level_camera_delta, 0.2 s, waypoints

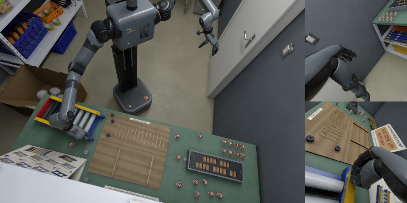R -358 1073 242, 0 100 1, 84 1 -54, 17, tips 17 31 123, 25 64 124, 6 65 124, -13 40 65. L 493 854 856, 0 100 0, -85 0 53, 96, tips 17 13 122, 29 -106 123, 6 -107 125, -18 -107 121. Base. Camera 1178, 8 90 43, 100 -9 0

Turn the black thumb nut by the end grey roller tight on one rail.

R500499500500500500484t505536482i498481492m500481491r500500497 L500500501500500500500
